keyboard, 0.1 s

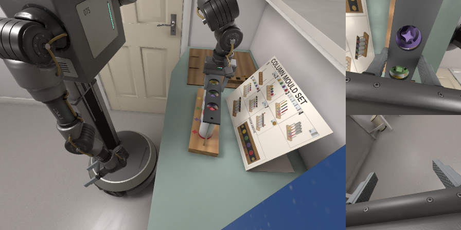R -434 900 361, -81 37 -45, -31 39 87, 110. L 177 425 540, 0 100 1, -98 -1 20, 57. Base. Camera 1487, 2 74 67, 100 -2 0

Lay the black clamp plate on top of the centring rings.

L> f2 x10
